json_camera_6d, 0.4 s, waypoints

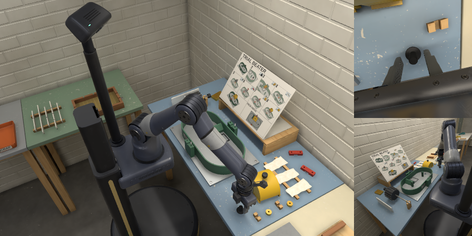R 286 388 1281, 7 74 67, 46 57 -68, 44. Base. Camera 1212, -7 -74 -67
{"arm": {"position": [0.286, 0.388, 1.281], "rotation": [0.887, -0.352, 0.299, 0.456, 0.570, -0.683], "gripper": 0.044}, "base": [0.000, 0.000, 0.000]}

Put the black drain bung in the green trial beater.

{"arm": {"position": [0.289, 0.407, 1.302], "rotation": [0.887, -0.352, 0.298, 0.456, 0.577, -0.678], "gripper": 0.006}, "base": [0.000, 0.000, 0.000]}
